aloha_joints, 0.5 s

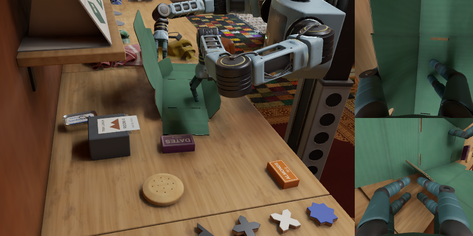R joints 71 56 -76 87 116 -70 -68, 518 -185 852, 1 64 -77, 0 77 64, 12, tips 19 -14 131, 19 14 131, -19 14 131, -19 -14 131. L joints 79 31 -89 119 -97 91 90, 340 49 820, -6 0 -100, 100 4 -6, 60, tips 19 38 131, 19 -38 131, -19 -39 131, -19 37 131. Torso joints 597. Base. Camera 486 1124 1396, -3 -85 -53, -100 2 3
[1.383, 0.543, -1.547, 2.083, -1.685, 1.587, 1.573, 0.54, 0.019, 0.038, 0.131, 0.019, -0.038, 0.131, -0.019, -0.039, 0.131, -0.019, 0.037, 0.131, 1.247, 0.985, -1.326, 1.513, 2.033, -1.214, -1.185, 0.11, 0.019, -0.014, 0.131, 0.019, 0.014, 0.131, -0.019, 0.014, 0.131, -0.019, -0.014, 0.131, 0.597, 0.000, 0.000, 0.000]

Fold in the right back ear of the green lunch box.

[1.370, 0.544, -1.553, 2.065, -1.679, 1.578, 1.555, 0.53, 0.018, 0.038, 0.131, 0.019, -0.038, 0.131, -0.019, -0.038, 0.131, -0.019, 0.041, 0.131, 1.381, 0.886, -1.419, 1.773, 1.741, -1.274, -0.729, 0.11, 0.019, -0.014, 0.131, 0.019, 0.015, 0.131, -0.019, 0.014, 0.131, -0.019, -0.014, 0.131, 0.596, 0.000, 0.000, 0.000]
